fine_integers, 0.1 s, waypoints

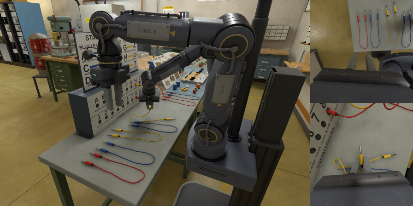R 434 0 94, 18 -41 -89, -91 -40 0, 12. L 341 420 312, 0 1 -100, -15 -99 -1, 26. Base. Camera 19 797 544, 39 -81 -43, -90 -44 1
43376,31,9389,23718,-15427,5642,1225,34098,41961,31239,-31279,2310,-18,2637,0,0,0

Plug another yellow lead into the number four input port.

46111,2306,9521,26802,-10995,6424,49,34117,41900,31319,-31276,2310,-15,2637,13,1,3
